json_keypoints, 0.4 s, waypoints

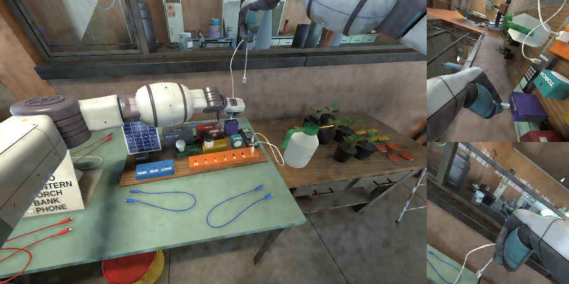R 980 -14 472, 28 9 -96, 90 33 30, 0, tips 24 49 134, 28 65 136, 9 56 79. L 951 13 149, 66 13 -74, -39 90 -19, 0, tips 21 -48 153, 25 -68 155, 9 -54 83. Base. Camera 232 12 575, 75 10 -66, 14 -99 0
{"right": {"points": [946.3, -25.0, 586.5, 971.1, -17.1, 468.9, 989.0, -10.4, 474.8], "thumb": [24.0, 48.6, 134.2], "index": [27.7, 64.8, 135.8], "middle": [8.9, 55.7, 79.4]}, "left": {"points": [871.8, -2.7, 238.2, 946.8, 21.7, 147.1, 954.5, 3.6, 150.8], "thumb": [21.1, -48.1, 153.5], "index": [25.1, -68.2, 155.3], "middle": [8.9, -54.5, 82.8]}, "base": [0.0, 0.0, 0.000]}

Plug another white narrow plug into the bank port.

{"right": {"points": [946.5, -25.0, 586.4, 971.1, -17.2, 468.7, 989.2, -10.4, 474.7], "thumb": [25.1, 54.3, 131.5], "index": [28.7, 59.8, 133.1], "middle": [8.9, 55.0, 79.5]}, "left": {"points": [869.9, 0.7, 232.7, 945.1, 22.9, 141.4, 952.9, 5.0, 145.6], "thumb": [22.0, -54.7, 151.4], "index": [26.1, -61.8, 153.3], "middle": [8.9, -55.3, 82.1]}, "base": [0.0, 0.1, 0.000]}
